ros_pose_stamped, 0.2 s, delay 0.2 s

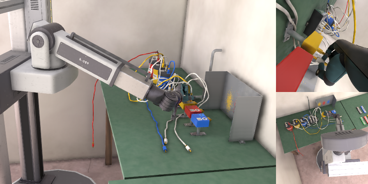R 729 139 927, 87 48 -10, -49 87 0, 0, tips 18 37 104, 19 58 104, 7 33 70, -8 29 64, -17 31 57. Base. Camera 610 -1323 1518, -10 92 -38, 99 13 5
pose: {position: {x: 0.7288, y: 0.1391, z: 0.9275}, orientation: {x: -0.187, y: 0.718, z: 0.167, w: 0.649}}
gripper: {position: 0.0000}
thumb: {thumb_x: 0.0179, thumb_y: 0.0365, thumb_z: 0.1039}
index: {index_x: 0.0189, index_y: 0.0583, index_z: 0.1038}
middle: {middle_x: 0.0067, middle_y: 0.0328, middle_z: 0.0702}
ring: {ring_x: -0.0076, ring_y: 0.0292, ring_z: 0.0645}
little: {little_x: -0.0169, little_y: 0.0310, little_z: 0.0572}
base: {forward: 0.0000, left: 0.0000, turn_left: 0.000}

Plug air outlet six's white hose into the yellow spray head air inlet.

pose: {position: {x: 0.7295, y: 0.1392, z: 0.9200}, orientation: {x: -0.187, y: 0.719, z: 0.167, w: 0.648}}
gripper: {position: 0.0001}
thumb: {thumb_x: 0.0194, thumb_y: 0.0523, thumb_z: 0.0927}
index: {index_x: 0.0219, index_y: 0.0443, index_z: 0.0968}
middle: {middle_x: 0.0066, middle_y: 0.0329, middle_z: 0.0700}
ring: {ring_x: -0.0080, ring_y: 0.0294, ring_z: 0.0631}
little: {little_x: -0.0160, little_y: 0.0311, little_z: 0.0577}
